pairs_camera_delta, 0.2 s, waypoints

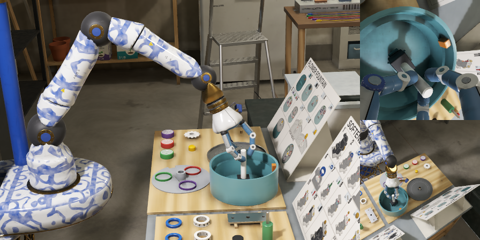R 185 100 1741, 47 87 13, 39 -7 -92, 19, tips 0 -12 143, 15 8 144, -17 16 145. Base. Camera 879, -5 -92 -38

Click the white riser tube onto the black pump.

position x=+0 y=+0 z=+0 grip=+19 thumb thumb_x=+0 thumb_y=-17 thumb_z=+3 index index_x=+6 index_y=+4 index_z=+1 middle middle_x=-7 middle_y=-1 middle_z=+1 | base forward=+0 left=+0 turn_left=+0.0
